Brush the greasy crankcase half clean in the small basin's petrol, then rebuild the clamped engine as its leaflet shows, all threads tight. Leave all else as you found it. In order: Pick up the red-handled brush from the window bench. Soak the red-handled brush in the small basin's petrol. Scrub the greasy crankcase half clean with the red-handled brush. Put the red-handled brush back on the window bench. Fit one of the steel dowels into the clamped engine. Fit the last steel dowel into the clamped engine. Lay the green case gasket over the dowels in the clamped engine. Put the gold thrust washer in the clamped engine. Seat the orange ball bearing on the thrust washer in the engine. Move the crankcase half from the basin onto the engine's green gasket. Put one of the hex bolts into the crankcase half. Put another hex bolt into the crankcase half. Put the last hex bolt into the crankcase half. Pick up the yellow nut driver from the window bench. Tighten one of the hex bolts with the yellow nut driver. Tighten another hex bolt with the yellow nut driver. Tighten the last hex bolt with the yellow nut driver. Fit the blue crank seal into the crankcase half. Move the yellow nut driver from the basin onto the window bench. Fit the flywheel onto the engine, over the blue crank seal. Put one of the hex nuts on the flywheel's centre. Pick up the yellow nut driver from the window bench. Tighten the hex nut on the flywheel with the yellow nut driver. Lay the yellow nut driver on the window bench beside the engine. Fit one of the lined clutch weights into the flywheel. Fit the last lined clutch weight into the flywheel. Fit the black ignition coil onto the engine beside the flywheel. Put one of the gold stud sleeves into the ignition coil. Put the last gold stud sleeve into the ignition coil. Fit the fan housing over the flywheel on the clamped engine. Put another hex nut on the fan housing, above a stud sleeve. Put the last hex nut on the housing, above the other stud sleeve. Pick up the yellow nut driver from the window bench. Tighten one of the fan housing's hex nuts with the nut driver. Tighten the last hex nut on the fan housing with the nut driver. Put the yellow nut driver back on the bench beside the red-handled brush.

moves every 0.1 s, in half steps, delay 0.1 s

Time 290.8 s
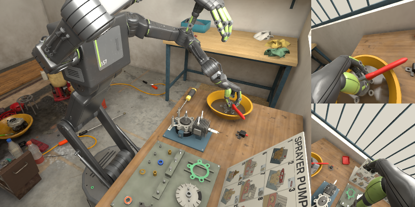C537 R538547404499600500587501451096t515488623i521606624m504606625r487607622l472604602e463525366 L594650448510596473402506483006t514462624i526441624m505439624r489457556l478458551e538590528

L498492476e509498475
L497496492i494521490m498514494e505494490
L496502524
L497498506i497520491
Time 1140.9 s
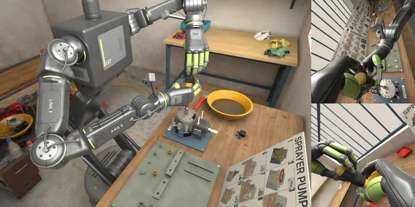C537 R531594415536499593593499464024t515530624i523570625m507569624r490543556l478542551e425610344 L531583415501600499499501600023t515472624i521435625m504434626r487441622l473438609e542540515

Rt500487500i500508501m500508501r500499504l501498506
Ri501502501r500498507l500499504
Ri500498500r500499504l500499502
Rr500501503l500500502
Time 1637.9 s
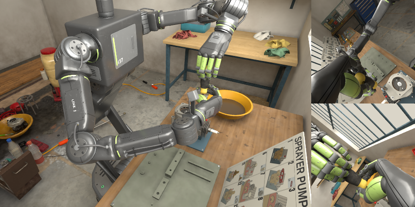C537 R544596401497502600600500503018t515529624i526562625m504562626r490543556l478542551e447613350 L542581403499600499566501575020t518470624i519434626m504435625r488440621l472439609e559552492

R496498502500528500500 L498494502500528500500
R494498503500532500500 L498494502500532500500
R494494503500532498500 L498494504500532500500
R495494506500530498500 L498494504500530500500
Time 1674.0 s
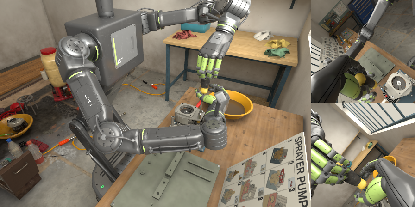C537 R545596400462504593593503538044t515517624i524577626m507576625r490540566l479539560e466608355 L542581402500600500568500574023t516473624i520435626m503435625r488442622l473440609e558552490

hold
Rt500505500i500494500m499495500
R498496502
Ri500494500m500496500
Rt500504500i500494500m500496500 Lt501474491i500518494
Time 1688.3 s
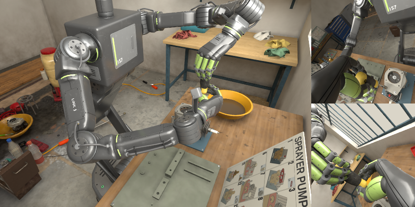C537 R543595400494505600600504505019t516532623i526565626m505567626r490542556l478542551e448611349 L543581402500600500593500536021t521470624i521432625m504436625r488439622l472437609e555554478

hold
hold
R498502504500510502500 L498498502500510500500t493464483m500512495
R496502502500520502500 L498498502500518500500
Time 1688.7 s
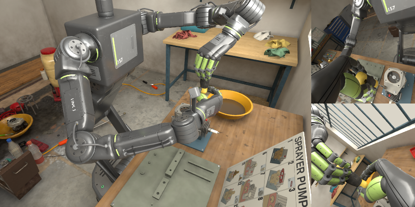C537 R544594399496504600600503503019t513532623i518565626m507566626r490543556l478542551e447612349 L543581402500600500594500535021t521471624i521433625m504436625r488439622l472437609e555554478

R494502501500526500500 L498498504500524500500e487492474
R494502503500528500500 L500498504500528500500t491464483
R495502506500524502500 L500498504500526500500
R497502508500520502500t505531487i503480492m498484492 L500498504500522500500t487465483m502511495
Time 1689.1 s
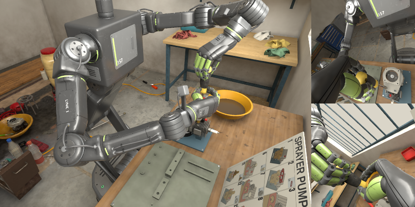C537 R543594399514504599599503486016t513532623i518562625m507564625r490543556l478542551e440612347 L543581402499600501598500519020t524470623i521432625m503438625r488439622l472437609e553553473

Rt504525490i503483493m498487493r500499501l500500501
R499502508t503520493i502487495m499489495
R499500508498502500500t502515495i500491497m500493497r500499502l501499502
Rt501510497i501494498m500496498r500499502l501499502
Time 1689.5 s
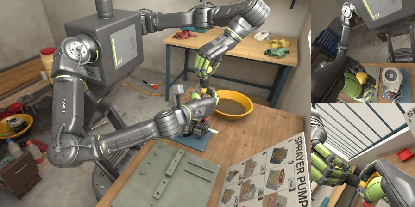C537 R543595398521504598598504479016t515532623i523562625m506563624r490542557l478542551e436611346 L543581402499600501599501513020t526470623i520432625m504438625r488439622l472437609e551553471

Rt499505499i501497499m500498499r500499503l501499503 Lt485464482
Rt499503500m500499500r500499503
Rt499505499i500498499r500499503l500499503
R501500508500494500500 L498498504500498498500t484468485i500522492m501509496
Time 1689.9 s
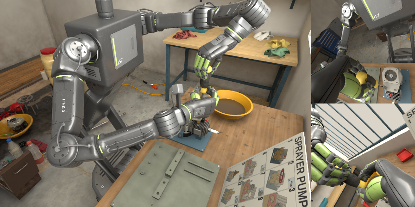C537 R543595398521504598598504478018t515529624i524562625m506563624r490541561l479540555e435611346 L543581402499600501599501513020t524470624i521432625m504437625r488439622l472437609e551553471

R503500508500482500500 L498498504500488498500t484470487i500521493
R505498509500474500500i500498500r500500501 L500498504500478500500t483472488i500520494m501508497
R507498509500468500500 L500498504500472500500t483473488i499519494
R505498509498466500500 L498498502500470500500t485474489i499518494m501508497
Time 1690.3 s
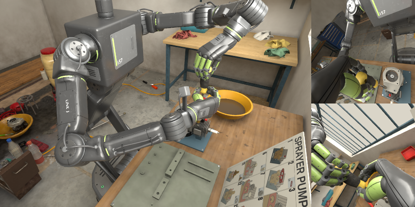C537 R544595398508504600600504492017t515530624i524562625m506563624r490541562l478540556e440612348 L543581402500600501596500526022t521471624i522432625m504436625r488439622l472437609e553553474

R503498508498468500500t500505499 L498498502498474500500t486475489i499517494
R501498510500476498500 L498498502498482500500t488475490i499516495
R497496512 L498498502500492500500t489476490e501496506
R495496512500494500500 Li499515495e498494498
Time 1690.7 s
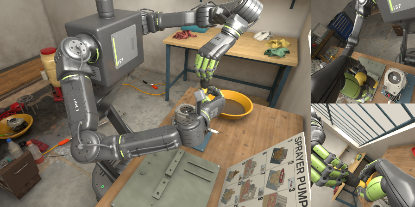C537 R545595398490504599599503510015t514531624i524560625m506562624r490541563l478540556e450612350 L543581402500600501590500543023t516472624i522433625m505435626r488439622l472437609e556554480

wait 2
Rt500502500
Rt500499500
R495498512t500498500i500502500m500502500
Rt500496500i500505500m500505500
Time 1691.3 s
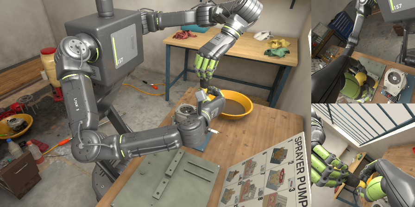C537 R544595398489504599599504511016t514531624i524561625m506563624r490541563l478540556e451611350 L543581402500600501590500544023t516472624i523433625m505434626r488439622l472437609e556553481

Rt500489500i500513500m500512500r500500501l500500501
Ri500516501m500514501r500500502l500500502
Rt501492500i500513501m500508501r500500502 Lt491477491i498514496
Ri500504501m500502501r500500502
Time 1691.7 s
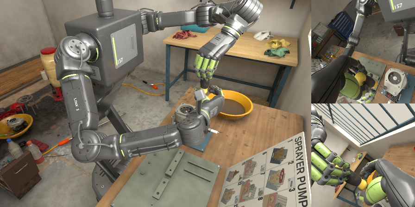C537 R544595399488504599599504512040t514521624i523575625m506576625r490541564l478539558e451611350 L543581402500600501590500544023t514471624i523434625m505434626r488439622l472437609e556553480

Ri500499500m500499500l501500501
Ri500497500
Rm500499500
hold
hold
R498498502
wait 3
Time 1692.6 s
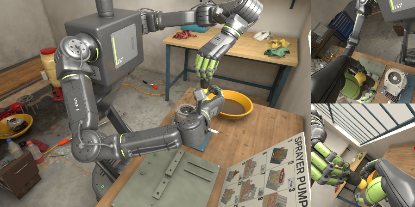C537 R544595399488504599599504512042t515518624i523575625m506575625r490541566l479539559e451611350 L543581402500600501590500544023t514471624i522433625m505434626r488439622l472437609e556553480

hold
Rt500504500i500495500m500495500 Lt493477491i499514495
hold
Rt500504500i500495500m500495500
Rt500503500i500495500m500495500
Rt500503500i500495500m500495500
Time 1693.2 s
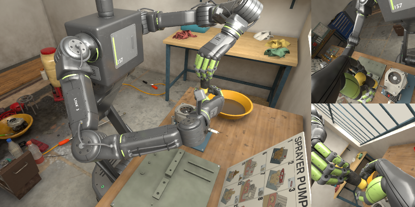C537 R544595399488504599599504512032t515522624i523569625m506570625r490541566l479539559e451611350 L543581402500600501590500543023t514472624i522434625m505434626r488439622l472437609e556553480

Rt500503500i500495500m499500500 Lt494477492
Rt500503501i500499500m500501500
Rt500503501
Rt500504500
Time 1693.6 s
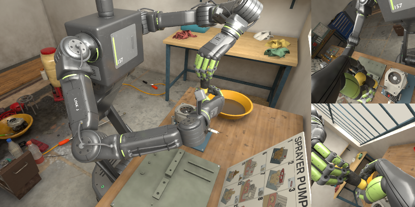C537 R544595399488504599599504512027t515526625i524567626m506569626r490541566l479539559e451611350 L543581402500600501590500543023t514472624i522434625m505434626r488439622l472437609e556553480

Rt500506500
Rt500506500
Rt500505500
Rt501514495i499490497m500492497r500500499
R498498504t503529487i498482494m499484494r500500497l500500497
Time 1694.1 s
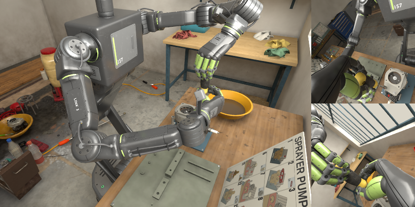C537 R544595399488504599599504512023t515531625i524568626m506570626r490541566l479539559e451611350 L543581402500600501590500543023t514472624i522434625m505434626r488439622l472437609e556553480

Rt505540479i497476491m499479491 Lt495477492
Rt505538479r500500497
Rt505538480m499480491r500500497l501501498
Ri497477491l501501498
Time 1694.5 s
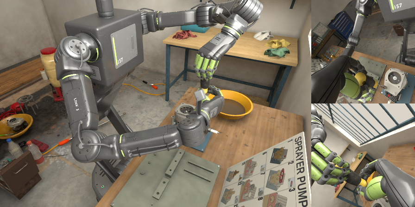C537 R544595399488504599599504512018t515534624i524566625m507567625r490540562l479540556e451611350 L543581402500600501590500543023t514472624i522434625m505434626r488439622l472437609e556553480

Rt505537480r500500497l500501498
hold
Rr500501497l500500498
R498496504498506500500 L500498502500506500500t498466485i499520493m500514494
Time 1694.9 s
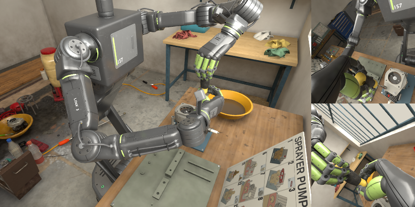C537 R544595399488504599599504512018t516534624i525566625m507567625r490541559l479541554e451611350 L543581402500600501590500543023t514472624i522434625m505434626r488439622l472437609e556553480

R496496504498514500500l500501498 L500498502500516500500t499464483i499521492
R494496501500522498500r499501499 L498498502500522500500t499462482i498523491m501517493r500502500l500503500
R492498501500528498500 L498498502500528500500
R494498503500528500500e455496487 L498498504500530500500
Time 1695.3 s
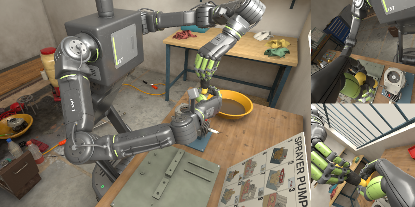C537 R543595399500505600600504500018t516534624i525566625m507568625r490542557l478542551e446612349 L543581402500600501594500533022t516471624i521433625m505435626r488440622l472438609e555553477

R496498504500526500500t505536481i496476491m498479490r500501499 L498498504500526500500
R498498502500520500500 L500498502500520500500
hold
hold
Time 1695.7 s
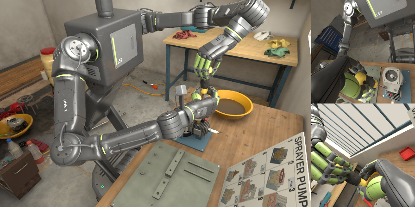C537 R543595399515505599599504485017t515534623i524566626m505568625r490543556l478542551e438611347 L543581402500600501599500517022t517471624i521433625m505435626r488441622l472439609e552553472

hold
R500498502500508500500 L498498504500506500500
R498498502500512500500 L498498504498512500500
R496498502500516500500 L498498504498516500500
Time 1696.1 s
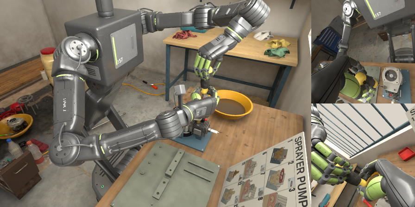C537 R543595399518504598598504482018t515534623i524566626m505567625r490543556l478542551e437611347 L543581402500600501599500515022t517471624i521433625m505435625r488441622l472439609e552553471

R498498502500518500500 L498498504500518500500
R498500502500518500500 L500496504500518500500t495462482i499524491
R498498502500514500500t504534483m501482492 L500498504500514500500
R500498502500508500500t503530486i497480492m501486494 L498498504500508500500
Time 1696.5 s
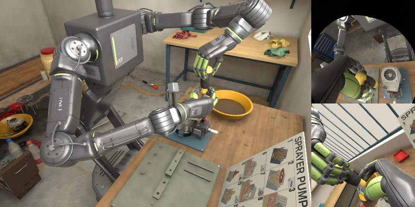C537 R542595398529504596596504471016t516534624i524566626m504566624r490543556l478542551e432609345 L543581402500600500600500504022t518471624i520433625m505435625r488441622l472439609e550553468

Rt502525490i497482494m501488496r500500501
Rt501520492i497486495m500491497l501499501 Lt493462482m500515494
Rt501515495i498489497m500495498r500499502l501499502
R500498504t500511497i499493498m500498499r500499503
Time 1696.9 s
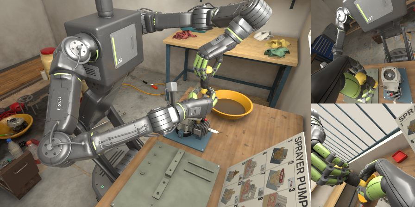C537 R543595398531504595595505469017t515533624i523564625m506565624r490542557l478541552e431608344 L543581402500600501600500502022t518471624i520433625m504436625r488441622l472439609e550553467

Rt500505499i500497499m501501500r500499503l500499502 Lt492464483
R502498504498488500500t500506498r500499503l500499503 L498498504500492500500t491467485i501522492
R504498504498476500500 L498498504500478500500t490469486i501520493m502514494
R508498505500468500500r500500502 L500498504500470500500t490471488i500519494e515498530
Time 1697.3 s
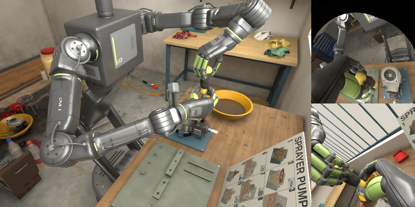C537 R543595398525505597597504474019t515531624i523564625m507566624r490541561l478540555e432609345 L543581402500600501600500508022t517471624i522434625m504435626r488441622l472439609e550553468

R507498507500466500500t500507498i499496499m500499500 L500498504500468500500t490472489i499517495m501513495
R503498506500466498500 L500498504500470500500t492472489m500513495
R501496506500470498500 L498498502500476500500t494472489i498514495
R497496508500482500500t500507498i500495499 L498498502498486500500t496473490
